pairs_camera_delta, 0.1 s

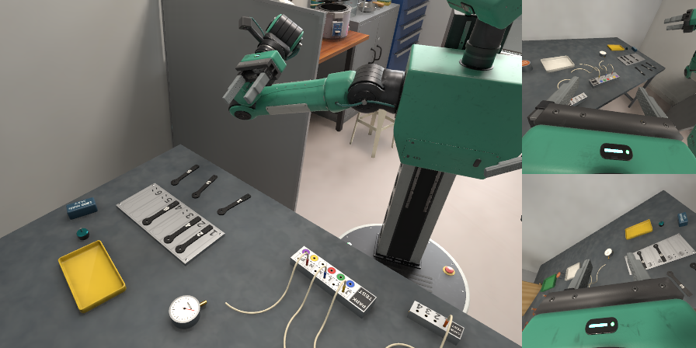R -50 -172 838, -51 80 -33, -67 -13 73, 67. L 464 35 699, -96 27 11, -10 -66 75, 110. Base. Camera 721, 0 -78 -62

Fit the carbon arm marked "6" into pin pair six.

R: position x=-41 y=+25 z=+19 rotation rx=+4.5 ry=-0.6 rz=+0.0 grip=-35 | L: position x=-1 y=+0 z=+0 rotation rx=+0.0 ry=+0.0 rz=+0.0 | base forward=+0 left=+0 turn_left=+0.0
